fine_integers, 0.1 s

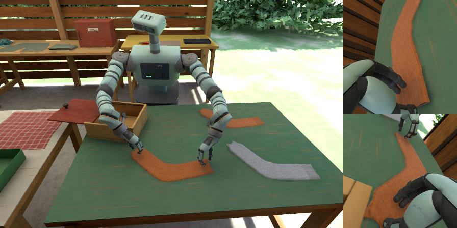R 680 -39 28, -12 8 -99, 50 87 1, 29, tips 13 18 104, 18 60 105, 4 60 105. L 737 290 27, 19 15 -97, -63 78 0, 30, tips 13 -18 104, 18 -61 105, 4 -61 105. Base. Camera 1343 153 670, -84 -3 -55, -4 100 0
67969,-3860,2759,-7738,-29008,-654,2920,1270,1846,10416,1764,6023,10522,355,6029,10492,73745,28980,2743,-9744,27428,1167,3040,1273,-1763,10448,1768,-6073,10541,355,-6054,10509,0,0,0

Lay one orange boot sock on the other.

67992,-3909,1232,-7756,-29013,-638,2968,1282,1812,10422,1761,6043,10526,352,6005,10490,73859,28919,1301,-9755,27417,1169,3070,1281,-1717,10443,1766,-6108,10537,350,-6089,10526,-9,0,0
